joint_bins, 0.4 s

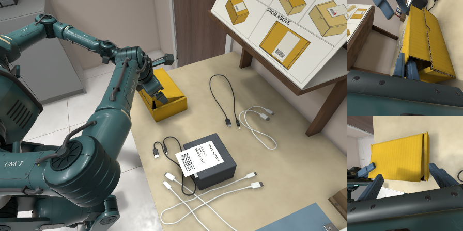R joints 111 37 -103 103 98 -57 59, 512 -61 131, 32 39 -86, 18 -92 -35, 106. L joints 75 57 -92 107 -2 10 2, 523 81 88, 47 -87 -17, -31 2 -95, 6. Torso joints 264. Base. Camera 371 -609 624, 22 62 -75, 91 -42 -8

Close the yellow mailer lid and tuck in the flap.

117 121 126 119 124 136 126 245 128 128 128 128 128 128 128 1 128 128 128 128
